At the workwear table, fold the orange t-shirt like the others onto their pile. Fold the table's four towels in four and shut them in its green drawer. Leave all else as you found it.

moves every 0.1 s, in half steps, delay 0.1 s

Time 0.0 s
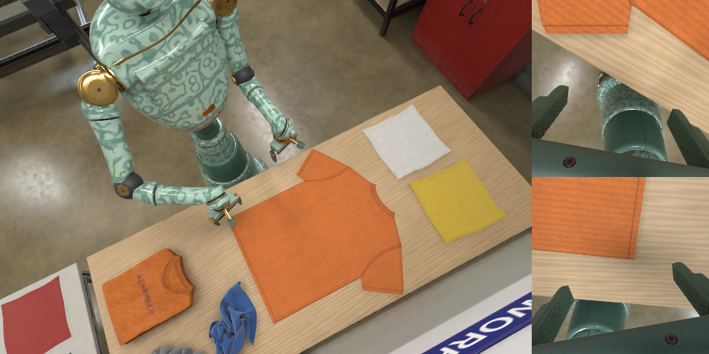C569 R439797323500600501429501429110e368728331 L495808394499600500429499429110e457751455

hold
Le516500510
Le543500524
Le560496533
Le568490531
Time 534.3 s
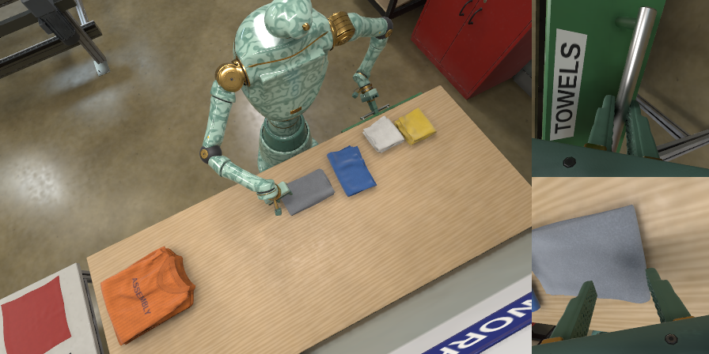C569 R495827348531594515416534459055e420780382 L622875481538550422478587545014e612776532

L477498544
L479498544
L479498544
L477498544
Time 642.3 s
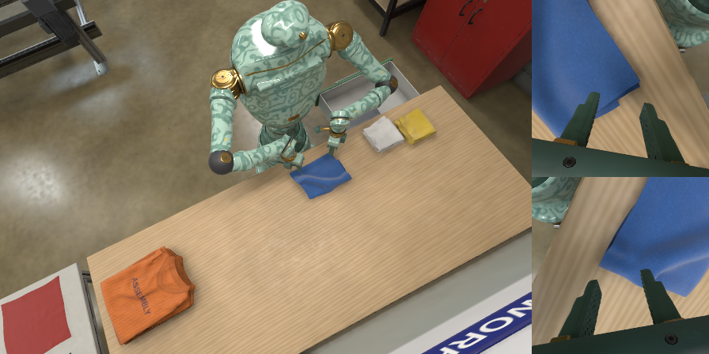C569 R506830382514599495593485467045e442741354 L551831404495599485532515593043e609785459

R494538501501500502500 L496538506
R494536501501500502497 L496536506502500499500
R495536503 L496536506
R495538503 L496536506
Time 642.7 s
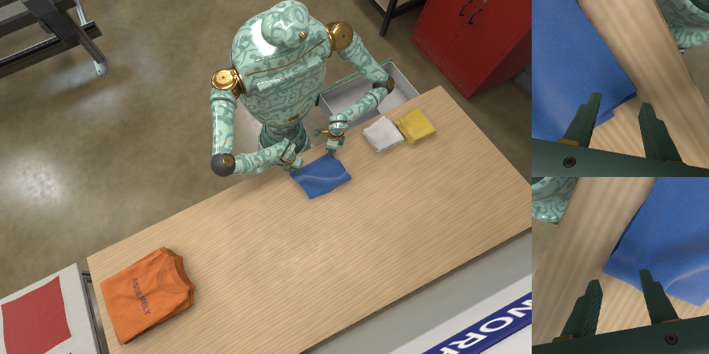C569 R504839383513599495593486467042e442747355 L550839405495599487532514594043e606789461

R496534500500500500500 L499534503
R498530501 L500532500
R500530500 L500530500
R498528501 L499526503
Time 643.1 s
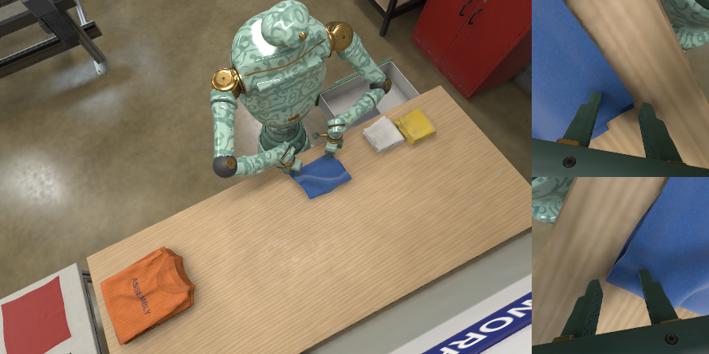C569 R504846383513599496593486467042e443752356 L550846405495599487532514594043e605791463

R498516501 L499516503
hold
R500500500
hold
R500500500500500500495 L500502500500500500494
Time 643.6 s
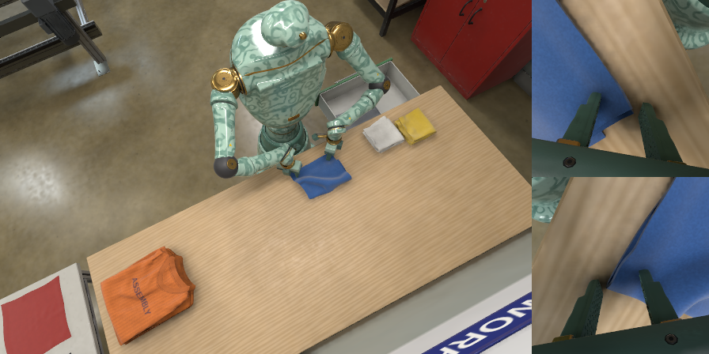C569 R504848383513599495593486467042e443754356 L550848405495599486532514594043e604792464

R503500501499500498500 L499502498
R502500499498500496494 L498502496498500501495
R502500499498500496500 L498500496496500502500
R502500499498500496493 L499500498495500503492
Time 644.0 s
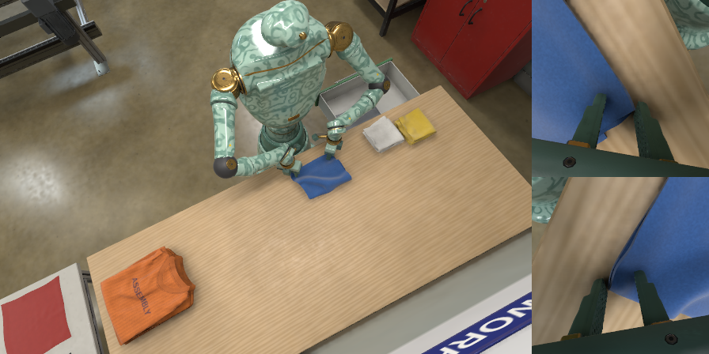C569 R504848383515599495593484468032e442755356 L550848405495599485532516593032e604792464

R504500498498500496500 L498502496495500503500
R504500498498500496495 L499500498496500502495
R504500498498500496500 L499500498496500502500
R504500498500500496494 L499502498496500500494
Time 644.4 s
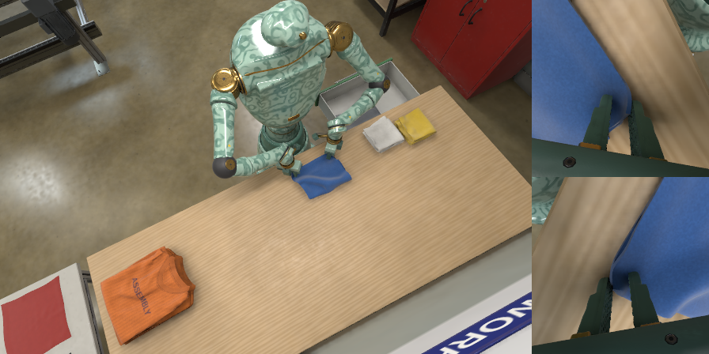C569 R505848382518598493593481468020e441755356 L550848404493598481532520593020e605792466

R504500500499500494500 L498500496496500500500
R503500501497500495495 L498500496496500502495
R502500499498500496500 L500500496496500502500
R504500498498500496500 L501502497496500502500
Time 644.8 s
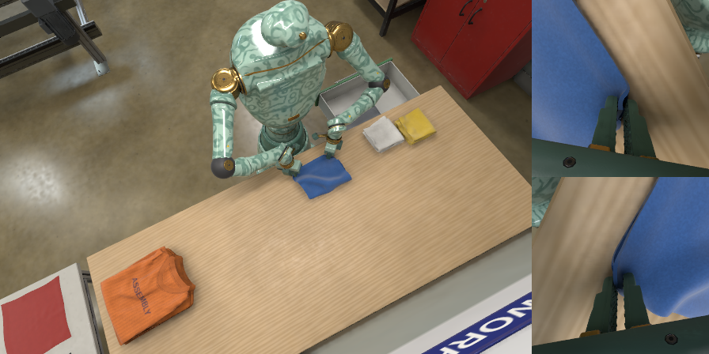C569 R506848382522597493592477468009e440756357 L549848403492597478532523592009e605793467

hold
hold
hold
R500500500500500500497 L500502500500500500497
hold
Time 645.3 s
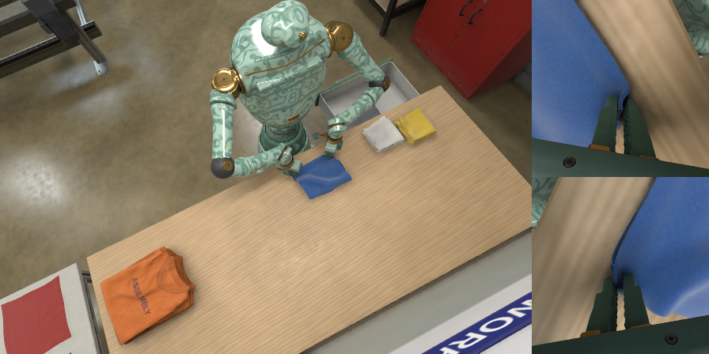C569 R506848382523597492592476468009e439757357 L549848403491597477532524591006e605793467

hold
R498502501500500500503
R498502501500500500497
R500500500500500500497
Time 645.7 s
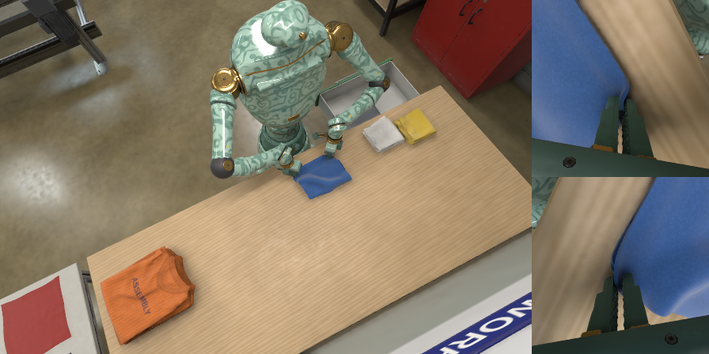C569 R506848382523597492592475468005e439757357 L549848403491597477532525591006e605793467

hold
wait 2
R500500500501500502490
hold
hold
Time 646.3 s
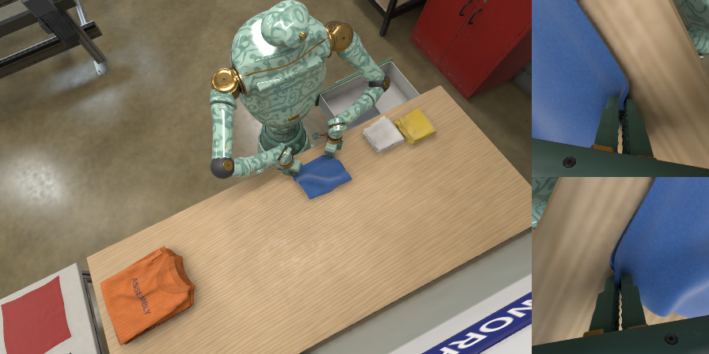C569 R506848382523597493592476468005e439756357 L549848403491597477532525591006e605793467

hold
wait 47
R500488500498504501500 L502490499502494499500
R502476499499510503500 L501476497502490499500
R504470498501512502500 L500470496502488499500
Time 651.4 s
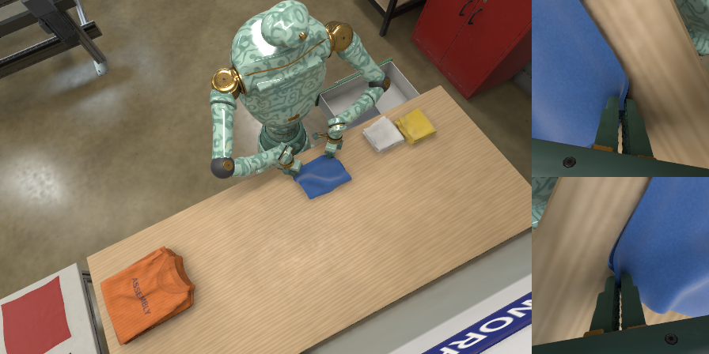C569 R506846382522597491591477465005e440755356 L549846403493597477529524593006e605792466

R505468497503512501500 L502468495504488500490
R505462491510518502500 L505462491507482505500
R506458486519522502500 L508458485511478513500
R509454482522524500500 L511454481514476515500e509482478
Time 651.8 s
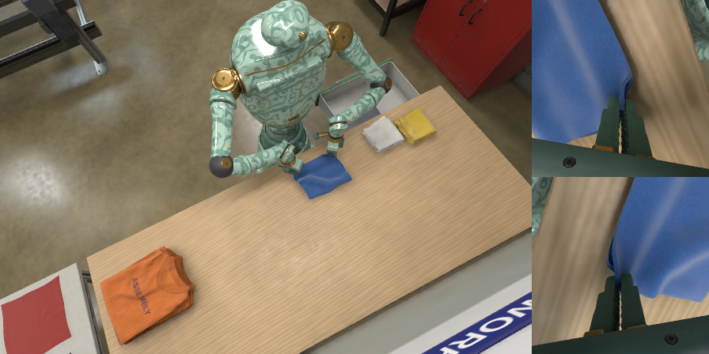C569 R508838380520598496586481452004e439749355 L550838400491598481516520597005e606789462

R509454482522526500500 L511454481515474517500
R508454480522526500500 L508454480515474517500
R510452480521526499500 L508454480514474515500
R510454480514524498500 L510454480508476512500
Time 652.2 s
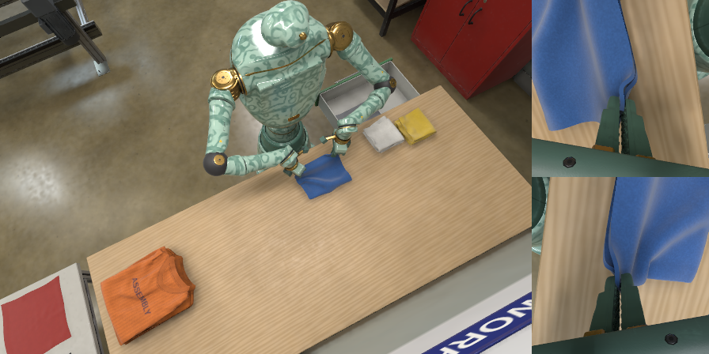C569 R510828376521598508575490435004e435742355 L552828396481598489495510599005e609784457

R510454480508524498500 L512454479502474508500
R510454480505526497500 L512454479501474506500
R511452477504526498500 L512454479500474504500
R511454477504526498500 L511454477500474504500
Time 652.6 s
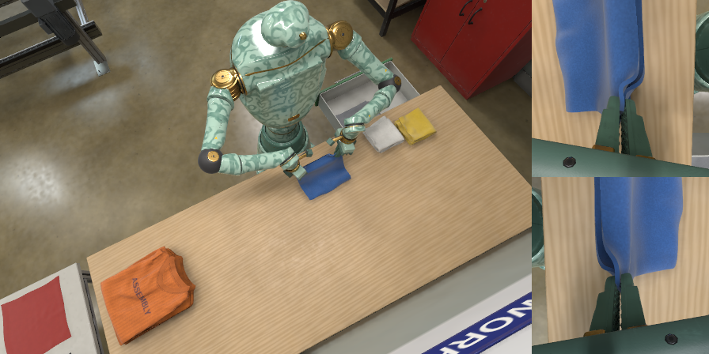C569 R512817371524597508561492421004e433736355 L555818391479597486476509597005e611779454

R511454477503526496500 L511454477500474504500
R511454477503526496500 L511452477500474504500
R509452478503524496500 L510452480500476504500
R507446483500514496500e491466504 L507448483497486504500
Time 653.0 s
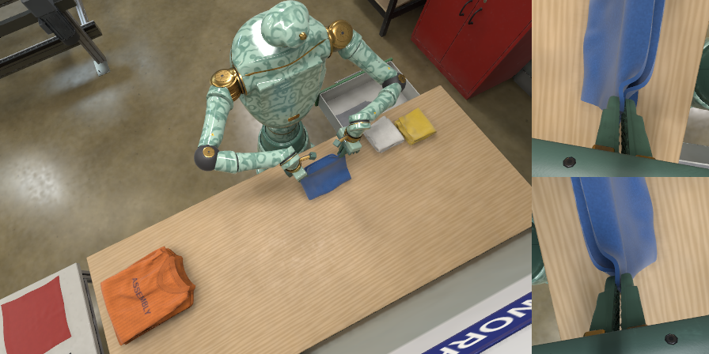C569 R515807366527596506545492411004e431731355 L557807386478596482459507591005e614772451

R505440487497506495500e487466506 L507442488494494501500
R505440491497502495500e486466507 L506440490493498499500
R505438491497500495500 L505438491494500501500
R505438491496500495500 L505438491494500501500e506472488
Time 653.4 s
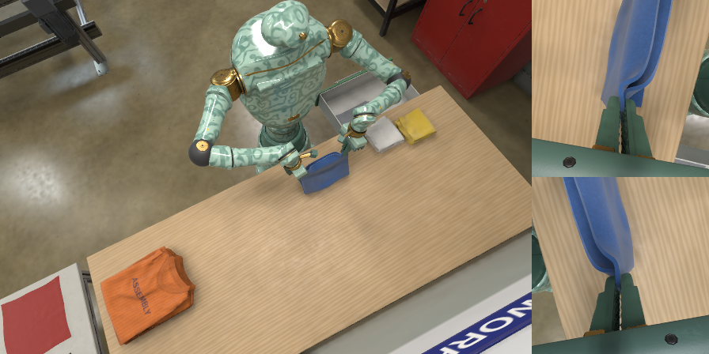C569 R516794363532595503543489410004e429723357 L558794384478595477457511589005e616765448

R503440492496500495500 L505438491493500499500
R500438500496500495500 L501438497495500498500
R497436508496500497500 L496438506495500498500
R496434511495500498500 L494436512
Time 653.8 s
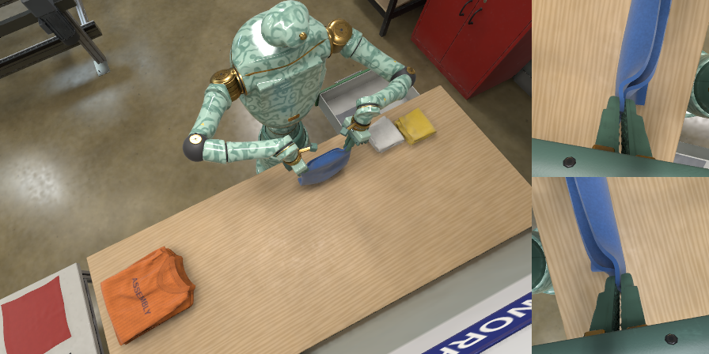C569 R516781363534594501543485411004e426717359 L559781383479594473457516589005e617757446

R494440512495500498500 L495442513497500499500
R496464506 L497464508497500499500
R498488501
L500498500
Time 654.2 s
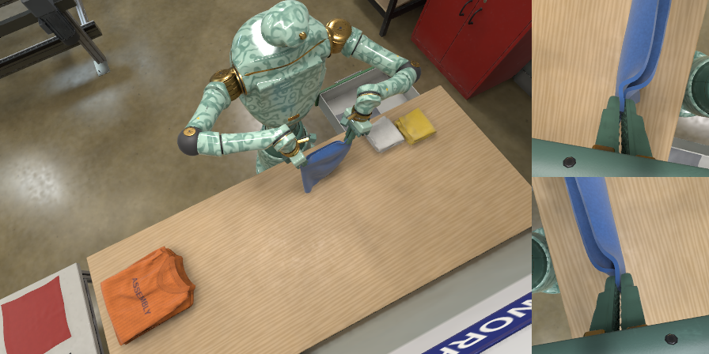C569 R515773364535594499543483411004e424713361 L558773385479594472457517589005e618751445

hold
hold
hold
hold
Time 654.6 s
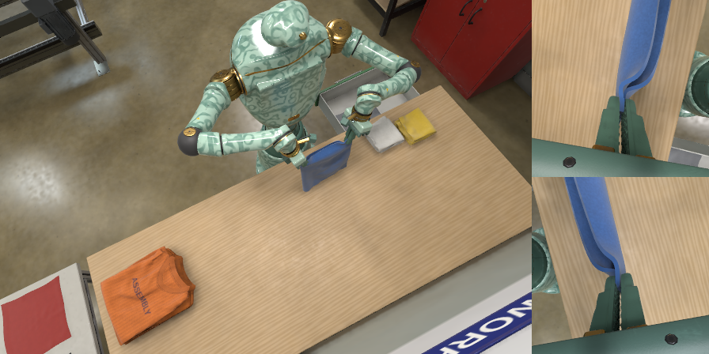C569 R515773364535594499543483411004e424713361 L558773385479594472457517589005e619751445

L500500500
hold
hold
hold
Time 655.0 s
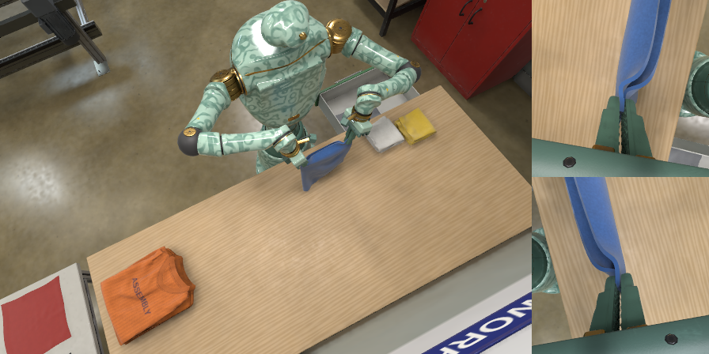C569 R515773364535594499543483411004e424713361 L558773385479594472457517589005e618751445

hold
hold
hold
hold
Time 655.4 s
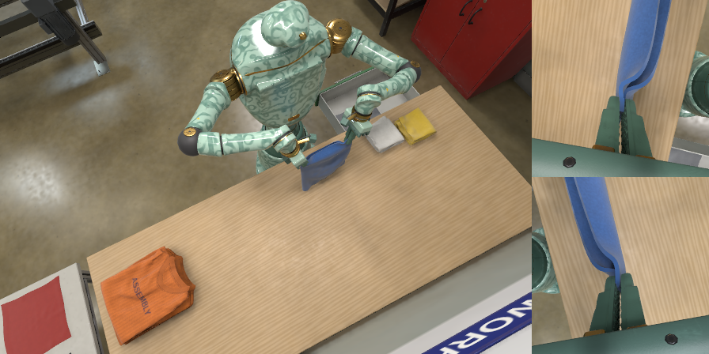C569 R515773364535594499543483411004e424713361 L558773385479594472457517589005e618751445

hold
hold
hold
hold
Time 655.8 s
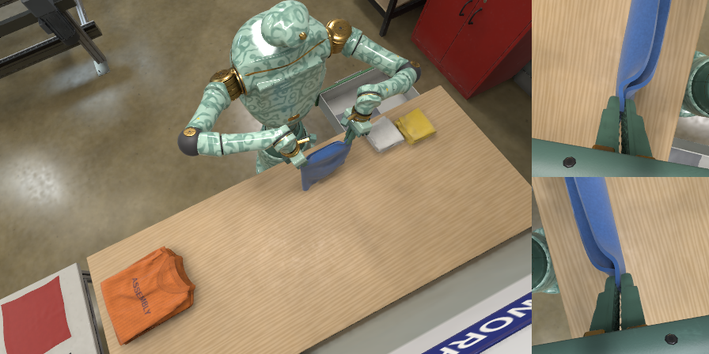C569 R515773364535594499543483411004e424713361 L558773385479594472457517589005e618751445

hold
hold
hold
hold
hold
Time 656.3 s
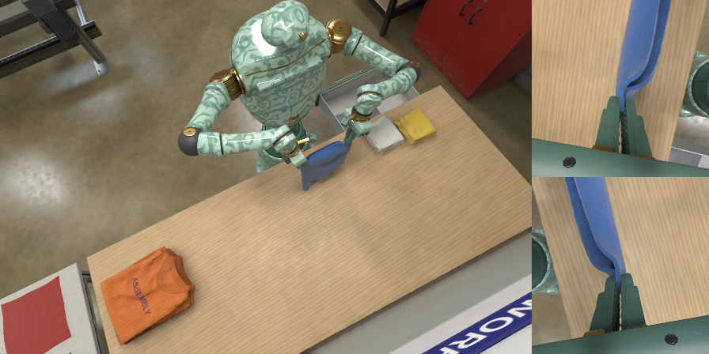C569 R515773364535594499543483411004e424713361 L558773385479594472457517589005e618751445

hold
hold
hold
hold
B497502500
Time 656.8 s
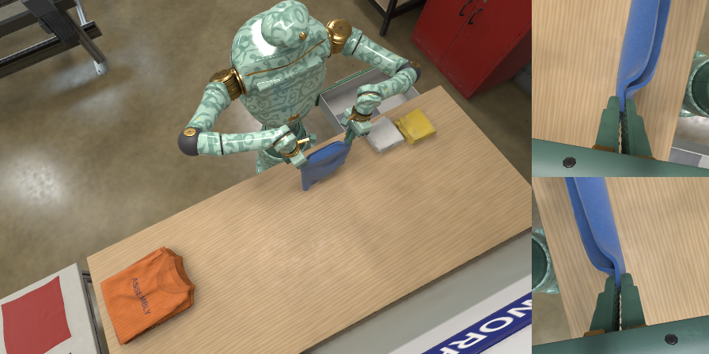C569 R515773364535594499543483411004e424713361 L558773385479594472457517589005e618751445

B490507500
B481512500
B474517501
L499496507497498499500 B468521501
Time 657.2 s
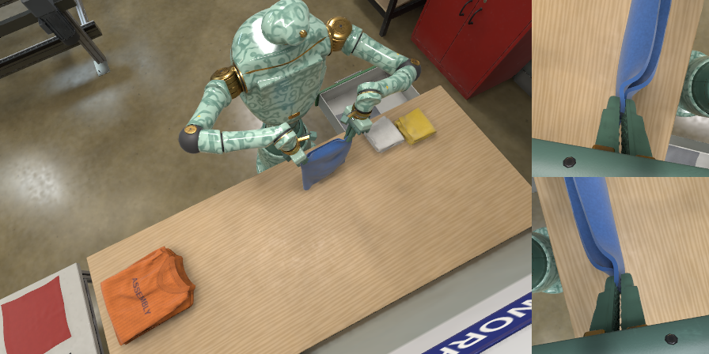C569 R516773370535594499543483411004e425713369 L559773391479594472457517589005e620751454

B462524501
B458527501
B455529501
B454529501
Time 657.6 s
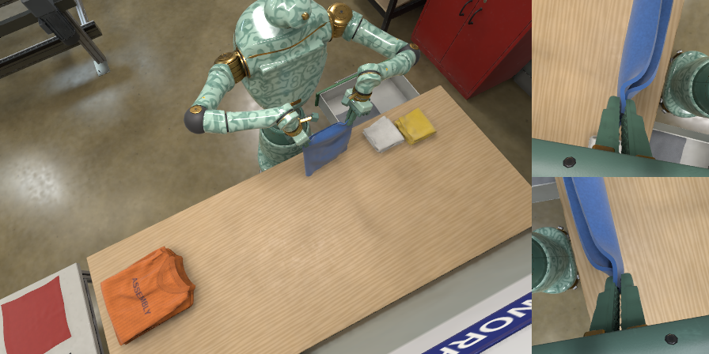C569 R519773391535594499543483411004e428713390 L562773411479594472456517588005e622751475

B456528501
R499500498 B457528501
B461525501
B466522501
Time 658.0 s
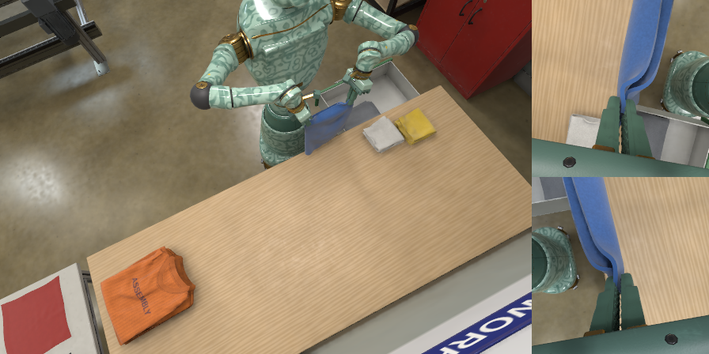C569 R522773413535594499543483412004e431713412 L565773434479594471456517588005e625751497

B472518501
B479514500
B487509500
hold
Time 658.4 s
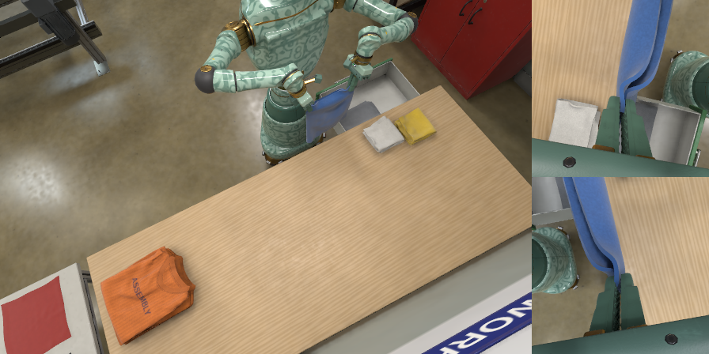C569 R524773427535594499543483412004e433713423 L567773448479593471456518588005e627751509

B499506500
B499514500
B499523500
B499531500
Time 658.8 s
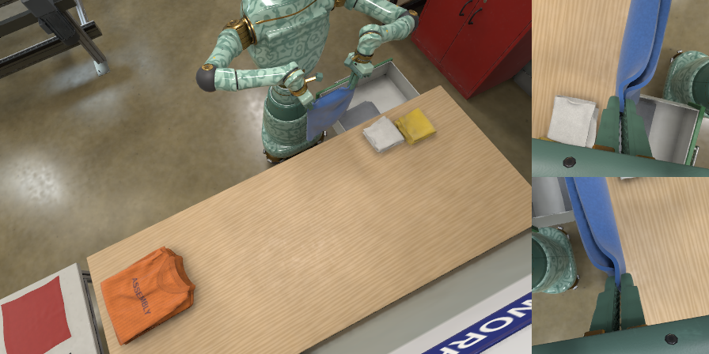C569 R527773429535594499544483412004e438713426 L570773450480594472456517588005e632751512

B499539500
B499545500
B499550499
B498554499
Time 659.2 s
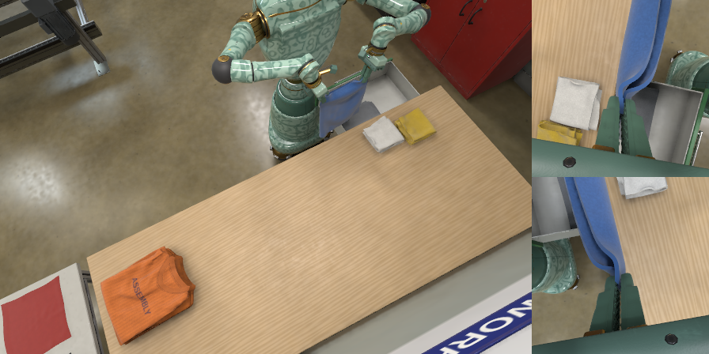C569 R543773437535594499544483412004e455713435 L586773458480594471456517588005e648751520

B498555500
B498554500
B498552499
B498549499
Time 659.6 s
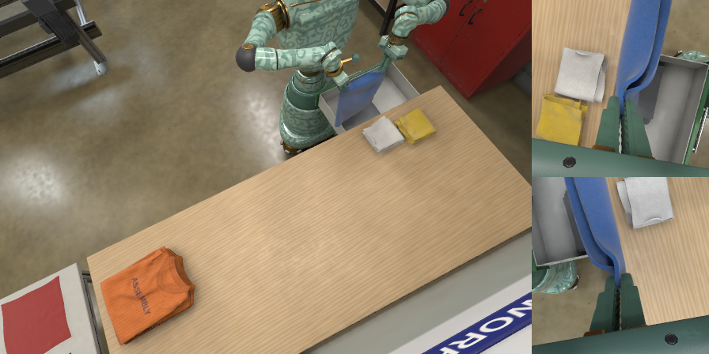C569 R564773448535594499543483412004e475713446 L607773469479594471456517588005e669751531

B498543500
B498536500
B499528500
B500519500
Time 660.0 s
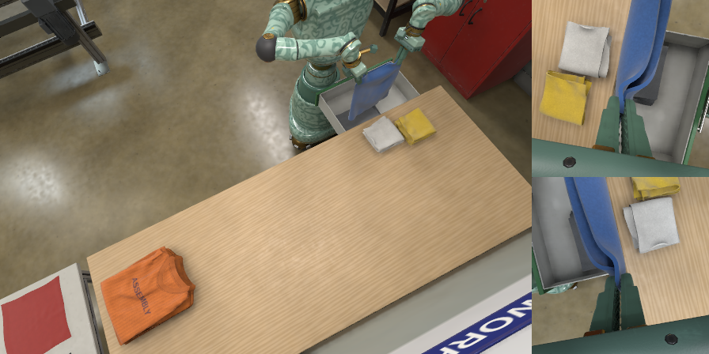C569 R580773457535594499543483411004e489713453 L622773478479593471456517588005e683751539

R495498498499500498500 B500509500
hold
R496498500
hold
